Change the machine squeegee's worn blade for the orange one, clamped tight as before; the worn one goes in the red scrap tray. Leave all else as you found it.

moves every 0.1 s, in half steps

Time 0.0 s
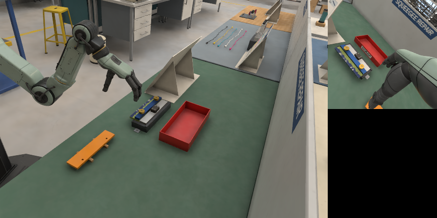C536 R471629456500600500598500482115t519487648i527625649m505626650r484626645e391642464

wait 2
Ri501500500m501500500r500488501
Ri502500500m502500500r500451492
Ri503500500m502500500r502429465
Rm502500500r503438437
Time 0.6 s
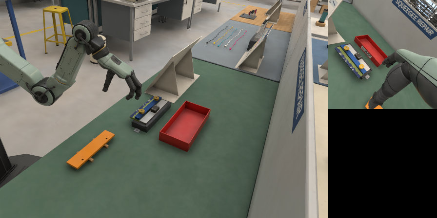C536 R471629456500600500598500482115t519487648i529625649m506626650r483594644e391642464

Rr503470443
hold
Rr500500491
Ri500499500r500500498
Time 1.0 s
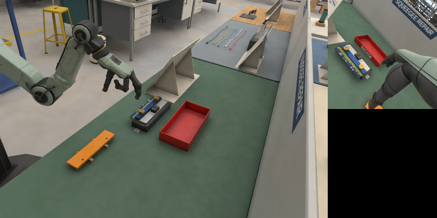C536 R471629456500600500598500482115t519487647i530625649m508626650r486548581e391642464

R493502492498502499500t500504501i500494501m500496500
R484504479497506496500t500507501i500491501m500493500
R471508459495510493500t500510501i500489500m500490500
R457510443491512491500t500510500i500489500m500489500
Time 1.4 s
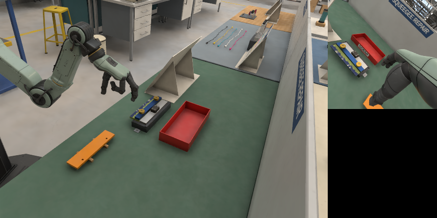C536 R467630450503600497598496478104t520494649i530615650m508619650r486548580e388646463

R444512432490516488500t500511500i500489500m500489500
R437514424489520486500t500511500i501490500m500489500
R431516424487520485500t500511500i500489500m500489500
R428518425489520486500t500511500i500489500m500489500
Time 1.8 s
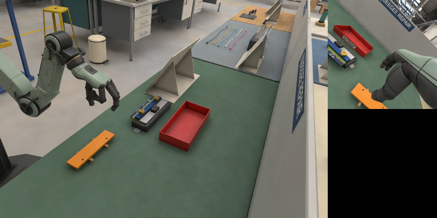C536 R454633434513598488592483466077t520507649i531602650m508605650r486548580e376656459

R427518426489520486500t500511500i500489500m500489500
R424516427489520486500t500510500i500489500m500489500
R422516428490520484500t500510500i500495500m500489500
R421518430490520484500t500509500i500495500m500495500
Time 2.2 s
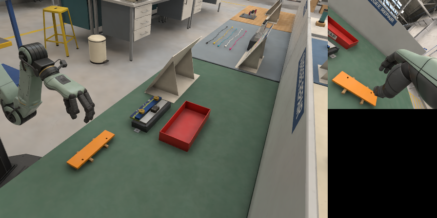C536 R437637417523595478583469454052t520520649i531589650m508591650r486548580e359667456

R419516434491520482500t500502500i500497500m500495500
R418516435491520482500t500503500
R415518436491520482500t500503499i500498499m500497499
R415518438492520480500t501516497i499492498m500493498r500500497
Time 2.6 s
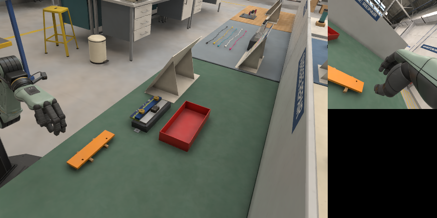C536 R419640402532589468570455445043t520525649i530586650m508587650r486548580e338675460

R420516445494516481500t500501500i501500500m500499500r501500500
R429514454495514484500t500506499i500497500m500497500r500500499
R444510464495512488500t499493501i501504501m500503501r500500502
R463508475495508491500r500500501
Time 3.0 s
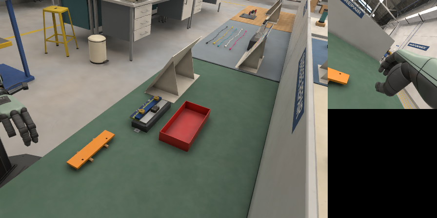C536 R403643391539583461557445440033t520531648i531583649m508584649r487548579e323679467

R479504488498506495500
R491502496t500498501
hold
hold
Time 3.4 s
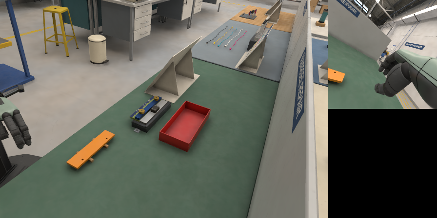C536 R400643389540582459554443439040t519526649i531586650m508586650r487548580e320679469

R502500501
R502498501
R500492500e500492500
R500482500e499482502
R500474500e499472502
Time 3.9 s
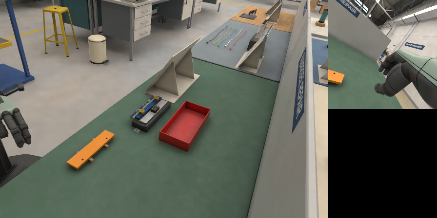C536 R400641389540582459555443439040t519526649i531586650m508586650r487548580e320677469

R500466500e499466502
R500460500e501460498
R500452500e504458495
R500448500e506458492
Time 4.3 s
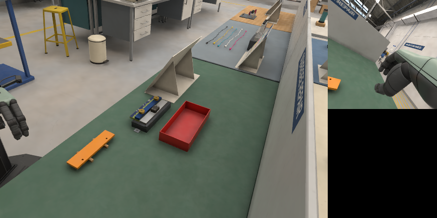C536 R400632389540582459555443439040t519526649i531586650m508586650r487548580e321669469

R500452500e505458494
R500458500e501460498
R500460500e499460502
R500460500e499460502
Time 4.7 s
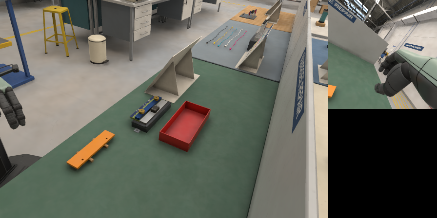C536 R400622389540582459555443439040t519526649i531586650m508586650r487548580e322659468

R500460500e500460500
R500462500e499460502
R500460500e499460502
R500460500e499460502
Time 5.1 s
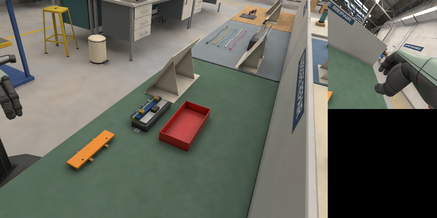C536 R400614389540582459555443439040t519526649i531586650m508586650r487548580e322650468

R500458500e500460500
R500462500e499460502
R500460500e500460500
R500460500e499460502
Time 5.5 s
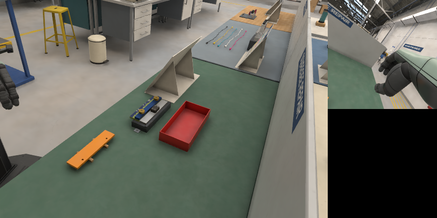C536 R400604389540582459555443439040t519526649i531586650m508586650r487548580e322641468

R500460500e499460502
R499460502e500460500
R499462502e499462502
R500462500e500462500
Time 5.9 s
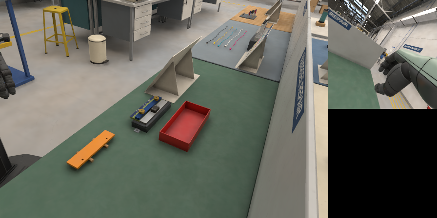C536 R400595389540582459555443439040t519526649i531586650m508586650r487548580e321632468

R500462500e500462500
R500462500e500462500
R500464500e499462502
R500464500e499462502
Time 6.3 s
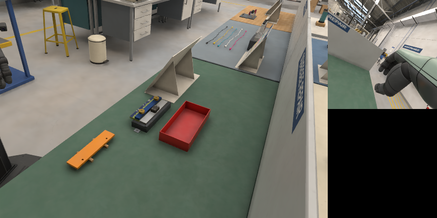C536 R400586389540582459555443439040t519526649i531586650m508586650r487548580e321624468

R500462500e500462500
R500460500e500460500
R500460500e499460502
R500466500e495460506
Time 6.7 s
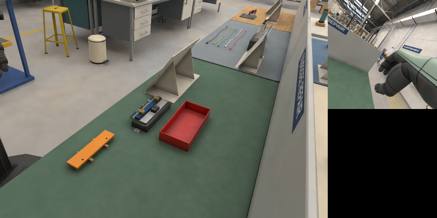C536 R400578389540582459555443439040t519526649i531586650m508586650r487548580e321615468

R500476500e491464509
R500484500e495478506
R500492500e499492502
hold
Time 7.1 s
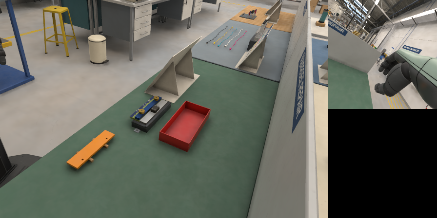C536 R400574389540582459555443439040t519526649i531586650m508586650r487548580e320610470

hold
B500500501
B500500507
B500500516
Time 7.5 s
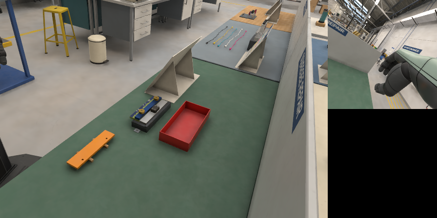C536 R401574390541582460555443439040t519526649i531586650m508586650r487548580e320610470

B500500527
R503498504 B500500536
B500500544
B500500550
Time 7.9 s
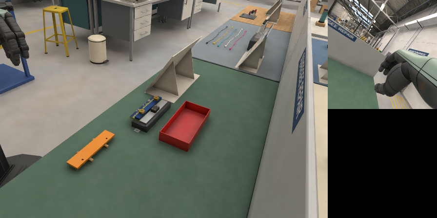C536 R409574400544582463560443444040t519526649i531586650m508586650r487548580e321610473

B500500556
B500500560
B500500562
B500500562
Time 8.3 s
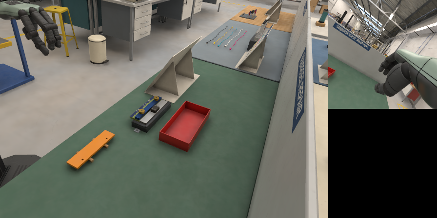C536 R423574425550582473570443457040t519526649i531586650m508586650r487548580e322610478

B500500561
B500500558
R500500500 B500500554
B500500548
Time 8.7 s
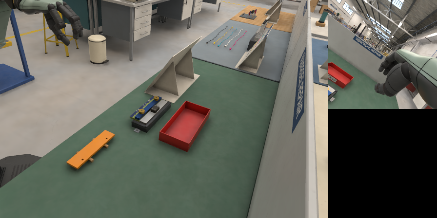C536 R430574446554582481576443469040t519526649i531586650m508586650r487548580e323610483

B500500540
B500500532
B500500523
R499500497 B500500513
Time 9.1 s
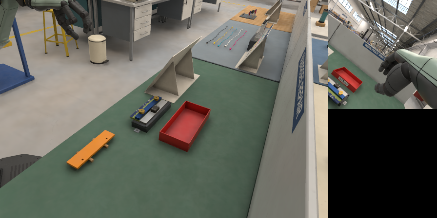C536 R433574463556582488579443479040t519526649i531586650m508586650r487548580e322610486

B502500504
B508500500
B518500499
B528500499
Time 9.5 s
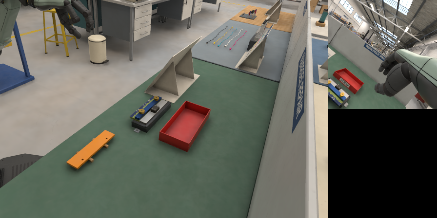C536 R436573465557582489579442479040t519526649i531586650m508586650r487548580e325610488

B537500500
B545500500
B551500500
B555500500
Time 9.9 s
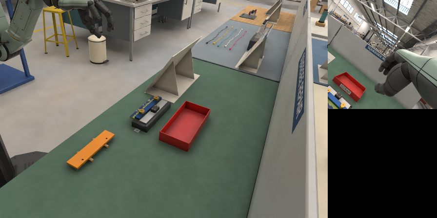C536 R452574472556582489579443480040t519526649i531586650m508586650r487548580e343610496

B557500500
B556500500
B554500500
B550500500
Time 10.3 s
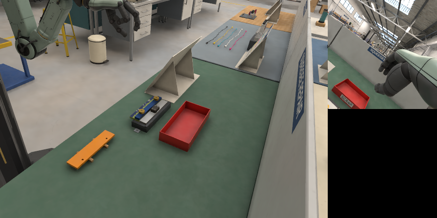C536 R478574484556582489579443480040t519526649i531586650m508586650r487548580e366610506

B544500500
B537500500
B527500500
B517500500
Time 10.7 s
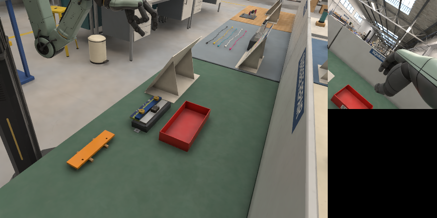C536 R494574491556582489580443480040t519526649i531586650m508586650r487548580e382610512

hold
hold
hold
hold
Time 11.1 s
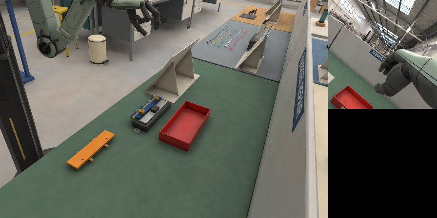C536 R494574491556582489579443480040t519526649i531586650m508586650r487548580e383610513

hold
hold
hold
hold
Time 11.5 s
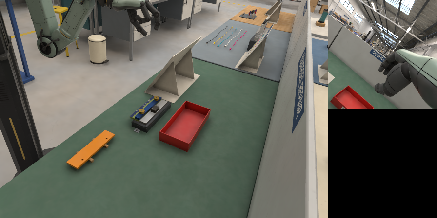C536 R495574491556582489579443480040t519526649i531586650m508586650r487548580e383610513

R499514493505506507500
R502534487514514518500
R506556483519524529500
R507574477521532539500
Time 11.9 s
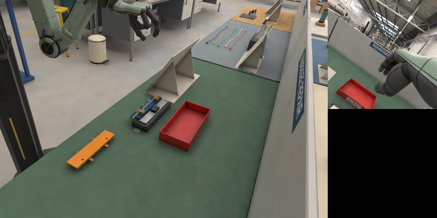C536 R494579489548587491582452470040t519526649i531586650m508586650r487548580e387609512

R505588471524538543500
R502596468521544544500
R501600467515546538500
R501602471512548530500
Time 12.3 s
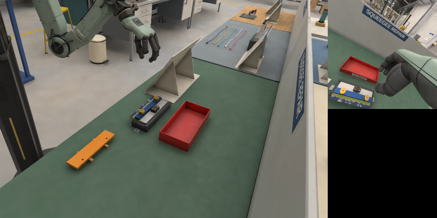C536 R494601483516599497578486439040t519526649i531586650m508586650r487548580e397607511

R499604475507548521500
R496606476502546514500
R496606476501546507500
R495604478499546502500
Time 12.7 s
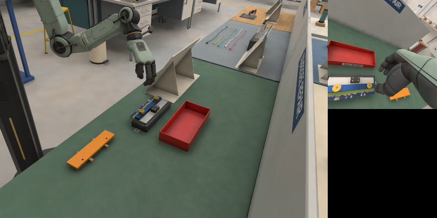C536 R493627476500600501547501412040t519526649i531586650m508586650r487548580e398607512

R494598479498544499500
R494590481498540499500
R496572485498530499500
R498550490498522499500
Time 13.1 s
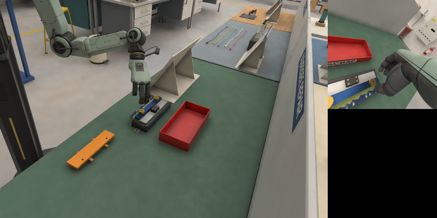C536 R492645473500600500521500402040t519526649i531586650m508586650r487548580e398607512

R498524495500512500500
hold
R500500500
hold
